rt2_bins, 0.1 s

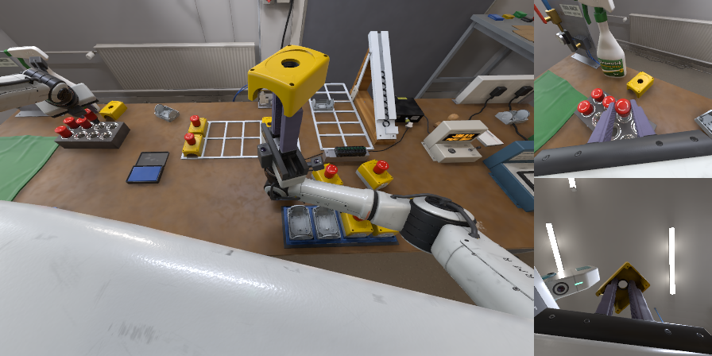R 366 37 427, 1 1 100, 87 49 -1, 25. L 548 802 114, 41 59 -70, 82 -57 0, 35. Base. Head 13 57. Camera 138 15 544, 53 12 -84, 22 -98 0

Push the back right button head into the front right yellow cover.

0 128 128 128 128 128 128 225 129 115 135 126 130 122 205 128 128 128 128 128
